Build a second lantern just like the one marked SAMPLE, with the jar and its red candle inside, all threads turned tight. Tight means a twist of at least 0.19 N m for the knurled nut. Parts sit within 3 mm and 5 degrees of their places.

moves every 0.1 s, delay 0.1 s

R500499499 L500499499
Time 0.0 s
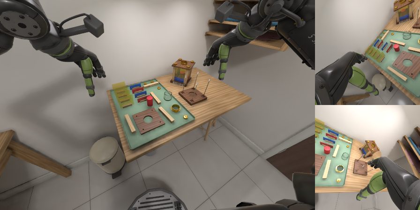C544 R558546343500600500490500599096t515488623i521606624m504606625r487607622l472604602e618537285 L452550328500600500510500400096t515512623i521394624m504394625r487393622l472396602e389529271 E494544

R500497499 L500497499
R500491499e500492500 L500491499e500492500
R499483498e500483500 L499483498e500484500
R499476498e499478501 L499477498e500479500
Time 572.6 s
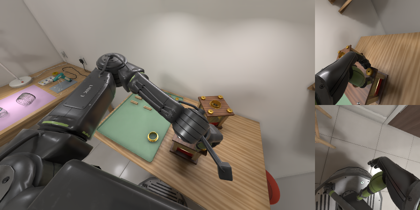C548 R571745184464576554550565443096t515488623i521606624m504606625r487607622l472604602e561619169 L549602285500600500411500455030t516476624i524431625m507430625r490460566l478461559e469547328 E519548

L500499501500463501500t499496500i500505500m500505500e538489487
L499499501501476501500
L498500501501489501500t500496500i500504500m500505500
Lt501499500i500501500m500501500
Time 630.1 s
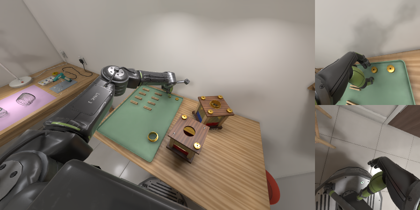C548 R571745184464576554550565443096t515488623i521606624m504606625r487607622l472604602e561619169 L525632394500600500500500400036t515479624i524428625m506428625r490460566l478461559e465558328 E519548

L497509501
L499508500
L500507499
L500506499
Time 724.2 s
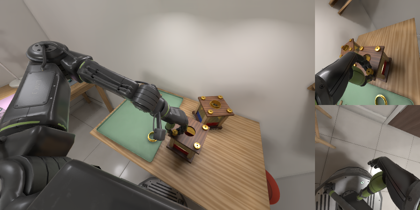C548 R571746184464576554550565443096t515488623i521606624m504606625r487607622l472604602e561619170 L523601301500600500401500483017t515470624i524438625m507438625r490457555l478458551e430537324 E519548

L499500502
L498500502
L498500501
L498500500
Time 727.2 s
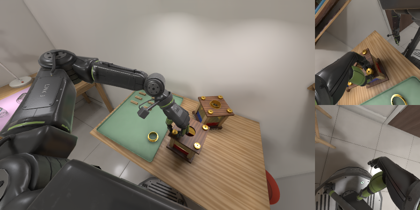C548 R571746184464576554550565443096t515488623i521606624m504606625r487607622l472604602e561619170 L524602301500600500417500555017t516470624i524438625m507439625r490457555l478458551e431543325 E519548

L499501500500547500500
L499501500499550500500e541513509
L499500500499551500500
L499500500500552500500e548504503
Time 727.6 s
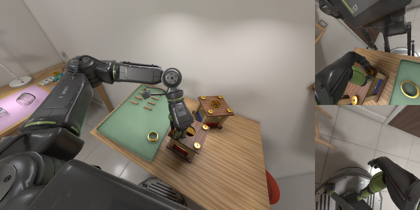C548 R571745184464576554550565443096t515488623i521606624m504606625r487607622l472604602e561619169 L523602301500600500471500596017t516470624i524438625m507438625r490457555l478458551e444549329 E519548

L499501500500552500500
L499500500500551501500e546499497
L499500501500551501500
L499500501501551500500e538486493
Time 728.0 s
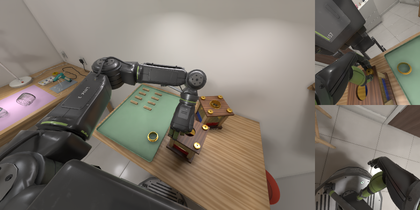C548 R571745184464576554550565443096t515488623i521606624m504606625r487607622l472604602e561619169 L523602301500600500546500589017t516470624i524438625m507438625r490457555l478458551e463550329 E519548

L499500501501548500500e534471490
L499500501500535500500e524475491
L499500501500520500500e513485494
L499500501500509500500
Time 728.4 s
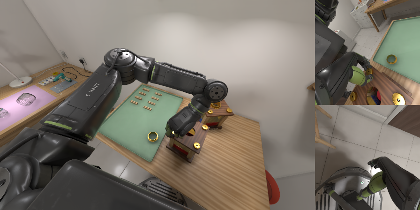C548 R571746185464576554550565443096t515488623i521606624m504606625r487607622l472604602e561619170 L523602301500600500589500546017t516470624i524438625m507438625r490457555l478458551e477542326 E519548

hold
Li498510497m499510496
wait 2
L499499501
L499498501
L499497501
L499496501
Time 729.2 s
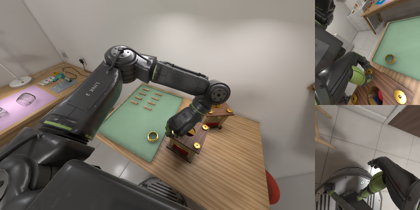C548 R571745184464576554550565443096t515488623i521606624m504606625r487607622l472604602e561619169 L523602301500600500591500542017t516470624i524438625m506438625r490457555l478458551e478540325 E519548

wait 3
Lt501484495i499508497m499508496
Lt500495499i500503499m500503499
Lt500501500i500499500m500499500
Lt500503500i500497500m500497500
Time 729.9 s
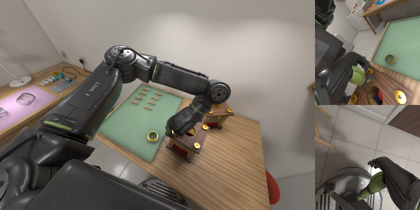C548 R571745184464576554550565443096t515488623i521606624m504606625r487607622l472604602e561619169 L523602301500600500591500542018t515470624i525437625m506438625r490457555l478458551e478540325 E519548

Lt500505500i499495500m500495500
Lt500506500i499493500m500492500r500502504l500502504
Lt500504500i499495500m500495500r500501503l500501503
Lt500501500i500498500r500502507l501502506
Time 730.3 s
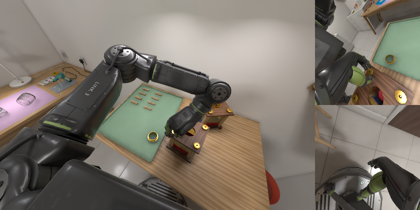C548 R571745184464576554550565443096t515488623i521606624m504606625r487607622l472604602e561619169 L523601301500600500591500542028t515475625i524432625m506433626r490458556l478459551e478540325 E519548

Lr500501504l501500503
Ll500500503
Lr500500502l500500502
Lr500500502
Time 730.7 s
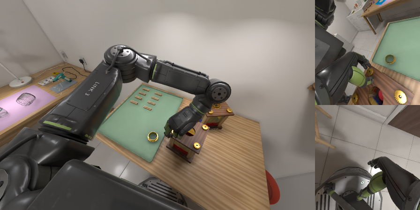C548 R571745184464576554550565443096t515488623i521606624m504606625r487607622l472604602e561619169 L523601301500600500591500542031t515476625i524430625m506430626r490460563l478460557e478540325 E519548

Lr500500502
Lr500500502l500500501
Lr500500502
hold
L498499500l501501501
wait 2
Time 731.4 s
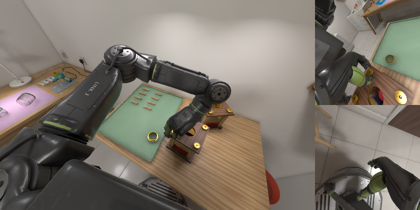C548 R571745184464576554550565443096t515488623i521606624m504606625r487607622l472604602e561619169 L523601301500600500591500542031t515476625i524430625m506430626r490460566l479461559e478540325 E519548

hold
L499502501
L499504501
L500505501
L500504501
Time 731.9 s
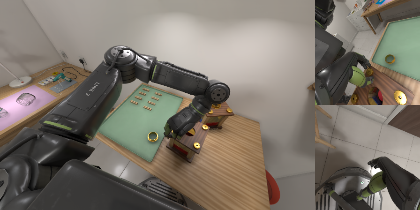C548 R571745184464576554550565443096t515488623i521606624m504606625r487607622l472604602e561619169 L523602301500600500591500542031t515476625i524430625m506430626r490460566l479461560e478541325 E519548

L499503501
hold
hold
L499499501
L499498501e501495499
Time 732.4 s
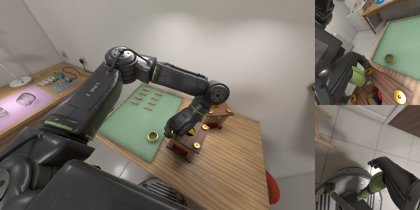C548 R571746184464576554550565443096t515488623i521606624m504606625r487607622l472604602e561619170 L523603301500600500591500542031t515476624i524430625m506430626r490460566l479461560e478541325 E519548

L499498500
L499498500
hold
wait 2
L498499501500488500500
